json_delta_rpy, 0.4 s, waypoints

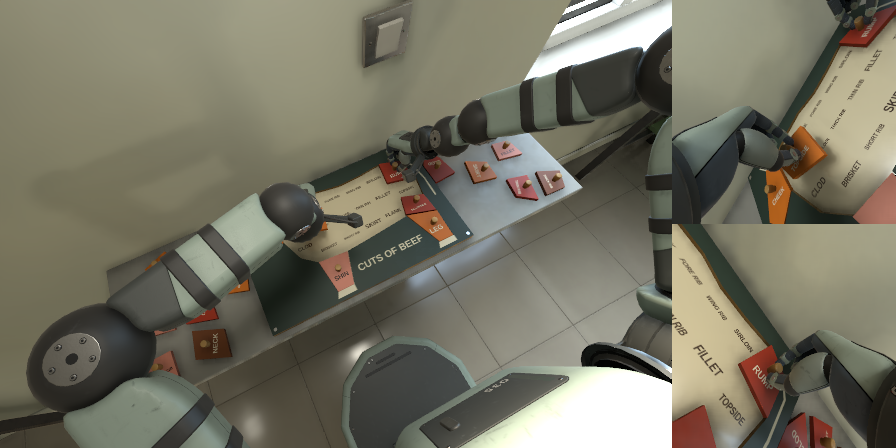R 575 -176 35, -1 3 -100, 99 16 0, 4, tips 13 27 104, 14 50 106, 6 37 60, -9 34 53. L 523 62 82, -2 1 -100, -97 23 2, 2, tips 12 -28 105, 14 -47 105, 6 -37 60, -8 -34 54. Base. Camera 231 108 649, 40 -13 -91, -44 -90 -6

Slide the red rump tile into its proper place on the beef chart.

{"right": {"position": {"x": 0.6, "y": -1.0, "z": -1.4}, "grip": 0.07, "thumb": {"thumb_x": 0.1, "thumb_y": -0.7, "thumb_z": -0.1}, "index": {"index_x": 0.0, "index_y": 2.3, "index_z": 0.2}, "middle": {"middle_x": 0.0, "middle_y": 0.0, "middle_z": -0.1}, "ring": {"ring_x": 0.0, "ring_y": 0.0, "ring_z": 0.4}}, "left": {"position": {"x": -0.1, "y": 0.0, "z": 0.1}, "rotation": {"roll": -0.1, "pitch": 0.0, "yaw": 0.0}, "grip": 0.00, "thumb": {"thumb_x": 0.1, "thumb_y": -1.7, "thumb_z": -0.3}, "index": {"index_x": 0.4, "index_y": 0.5, "index_z": 0.4}, "middle": {"middle_x": 0.0, "middle_y": 0.0, "middle_z": -0.1}, "ring": {"ring_x": 0.0, "ring_y": 0.0, "ring_z": -0.1}}, "base": {"forward": -0.1, "left": 0.0, "turn_left": 0.0}}
